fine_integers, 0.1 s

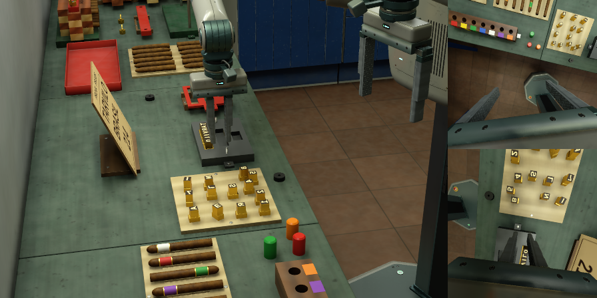R 562 -215 81, 0 0 -100, 94 -34 0, 26. L 459 248 326, 0 0 -100, 0 -100 0, 128. Base. Camera 1361 1183 921, -44 -76 -48, -86 51 -3
56201,-21514,8067,25733,18011,-4,2609,45931,24785,32552,-31410,-13,26,12800,0,0,0

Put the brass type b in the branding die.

56169,-12969,7906,25467,18398,-2,2609,45982,24914,32508,-31426,-15,35,12800,6,16,0
